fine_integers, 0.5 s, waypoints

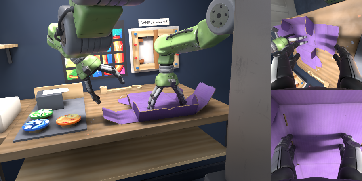R 585 -40 15, 1 0 -100, -1 100 0, 126, tips 19 -74 147, 18 74 146, -18 74 147, -18 -74 147. L 552 202 124, 9 -57 -82, 5 82 -57, 102, tips 13 59 152, 18 -59 148, -18 -59 148, -18 59 148. Base. Camera -223 229 320, 95 -16 -26, -18 -98 -6
58451,-3999,1471,-202,31297,-8,12610,1863,-7411,14667,1842,7367,14645,-1842,7389,14674,-1842,-7441,14673,55217,20200,12369,382,29021,-9115,10156,1280,5875,15172,1842,-5881,14808,-1842,-5877,14806,-1842,5896,14837,0,0,0

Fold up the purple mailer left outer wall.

57746,-4340,-188,-198,31392,-69,11667,1868,-7080,14784,1842,6664,14940,-1842,7113,14710,-1842,-7284,14684,55236,20294,10969,403,28825,-9767,12610,1838,7411,14674,1842,-7447,14689,-1842,-7443,14688,-1842,7356,14714,2,-3,-1
